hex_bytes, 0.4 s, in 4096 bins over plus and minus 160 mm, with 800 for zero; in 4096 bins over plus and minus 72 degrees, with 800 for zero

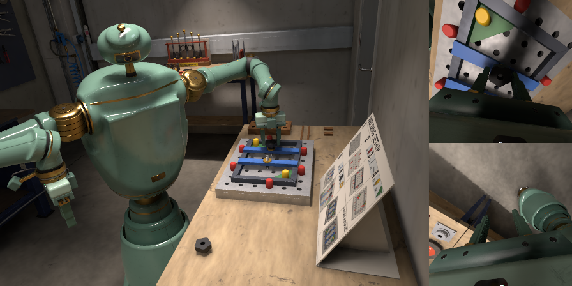R -439 502 708, 1 100 -1, -60 1 80, 50. L 164 573 1189, -1 100 0, 100 1 -3, 46. Base. Camera 674, -4 42 91, 99 10 0

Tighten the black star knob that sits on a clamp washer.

8008008008008008008C28017FC80080D7F6824735800800800
